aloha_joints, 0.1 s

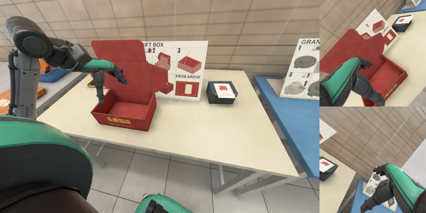R joints 22 29 8 122 42 -58 -3, 584 -263 211, 61 18 -78, 75 21 63, 96, tips 15 -12 123, 21 106 124, 4 106 125, -13 107 122, -28 104 102. L joints 2 52 46 143 70 -108 22, 348 354 220, 0 0 -100, -100 0 0, 96, tips 15 12 123, 21 -106 124, 4 -106 125, -13 -107 122, -28 -104 102. Torso joints 212. Base. Head 28 38. Camera 146 40 462, 59 38 -72, 47 -88 -8
[0.032, 0.900, 0.804, 2.498, 1.214, -1.879, 0.386, 1.00, 0.015, 0.012, 0.123, 0.021, -0.106, 0.124, 0.004, -0.106, 0.125, -0.013, -0.107, 0.122, -0.028, -0.104, 0.102, 0.386, 0.513, 0.145, 2.125, 0.735, -1.008, -0.050, 1.00, 0.015, -0.012, 0.123, 0.021, 0.106, 0.124, 0.004, 0.106, 0.125, -0.013, 0.107, 0.122, -0.028, 0.104, 0.102, 0.212, 0.000, 0.000, 0.000, 0.496, 0.658]

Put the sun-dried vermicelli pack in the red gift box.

[0.031, 0.897, 0.807, 2.498, 1.214, -1.880, 0.383, 1.00, 0.015, 0.012, 0.123, 0.021, -0.106, 0.124, 0.004, -0.106, 0.125, -0.013, -0.107, 0.122, -0.028, -0.104, 0.102, 0.387, 0.513, 0.143, 2.127, 0.732, -1.009, -0.048, 1.00, 0.015, -0.012, 0.123, 0.021, 0.106, 0.124, 0.004, 0.106, 0.125, -0.013, 0.107, 0.122, -0.028, 0.104, 0.102, 0.212, -0.012, 0.036, -0.020, 0.495, 0.658]
